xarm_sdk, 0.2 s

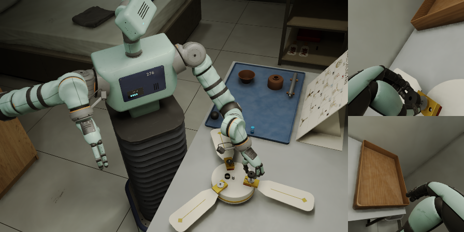R 471 -241 1231, 0 0 -100, 100 0 0, 81, tips 13 -10 103, 18 89 104, 3 90 105. L 534 250 924, 0 1 -100, -90 -43 0, 19, tips 14 -21 104, 19 -53 106, 4 -52 104. Base. Camera 1167 -215 1938, -71 21 -67, 37 92 -10
right.set_servo_cartesian([470.9, -241.3, 1230.8, 179.9, 0.0, 90.0])
right.set_gripper_position(850)
right.move_thumb(12.6, -10.3, 103.3)
right.move_index(17.8, 89.0, 104.3)
right.move_middle(3.4, 89.6, 105.3)
left.set_servo_cartesian([533.8, 249.9, 923.9, -179.8, 0.5, -64.2])
left.set_gripper_position(201)
left.move_thumb(13.8, -20.7, 104.2)
left.move_index(18.9, -53.1, 105.8)
left.move_middle(3.8, -51.7, 104.5)
base.move(0.0, 0.0, 0.0)

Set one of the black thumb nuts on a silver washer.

right.set_servo_cartesian([470.7, -241.0, 1231.0, 179.8, 0.0, 90.0])
left.set_servo_cartesian([535.0, 248.4, 919.3, -179.6, 0.0, -63.3])
left.set_gripper_position(47)
left.move_thumb(16.1, -41.0, 97.9)
left.move_index(17.2, -37.3, 99.8)
left.move_middle(4.2, -46.5, 102.0)
base.move(0.0, -0.1, 0.0)
